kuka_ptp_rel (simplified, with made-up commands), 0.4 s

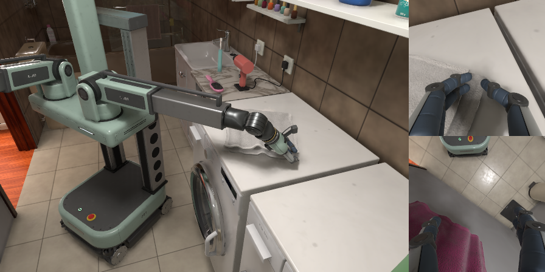R joints -22 103 261 0 -103 -68, 664 84 927, 0 0 -100, 0 100 0, 126, tips 0 -75 146, 12 74 147, -12 74 147. L joints 95 92 258 -36 -62 131, -144 956 871, -56 45 -70, 74 65 -18, 17, tips 0 15 145, 12 -17 146, -12 -20 147. Torso joints 512. Camera 695 1103 1497, -69 -44 -57, -54 84 1

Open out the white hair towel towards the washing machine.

L: GRIP(3.1)
L: SET_thumb({thumb_x 0.0, thumb_y -5.8, thumb_z 0.0})
L: SET_index({index_x 0.0, index_y 4.4, index_z 0.0})
L: SET_middle({middle_x 0.0, middle_y 4.4, middle_z -0.4})
